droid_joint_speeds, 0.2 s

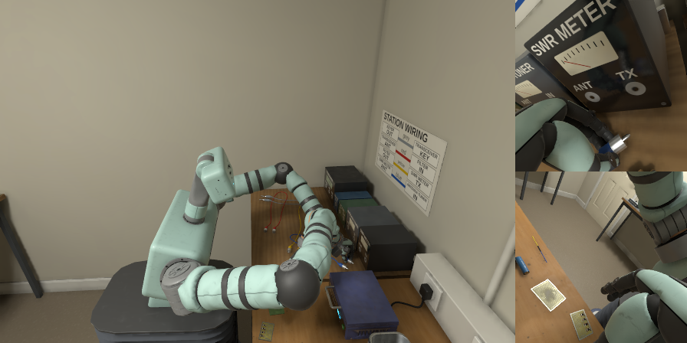R joints 128 56 -93 107 -96 138 5, 422 -158 169, 6 -16 -98, -94 -34 0, 81, tips 13 -10 103, 18 89 104, 3 90 105. L joints 119 42 -112 88 -137 79 -74, 670 121 12, 13 -12 -98, -73 -68 -1, 10, tips 13 -29 104, 20 -51 105, 5 -52 104. Torso joints 103. Base. Camera 321 -756 822, 0 91 -42, 100 -2 -4

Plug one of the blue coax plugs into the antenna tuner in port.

[0.00, 0.00, 0.01, 0.01, 0.00, 0.00, 0.01, 0.00, 0.000, 0.000, 0.000, 0.000, 0.000, 0.000, 0.000, 0.000, 0.000, 0.08, 0.05, 0.02, 0.05, 0.06, 0.05, -0.05, 1.00, 0.000, 0.000, 0.000, 0.000, 0.000, 0.000, 0.000, 0.000, 0.000, 0.000, 0.000, 0.000, 0.00]
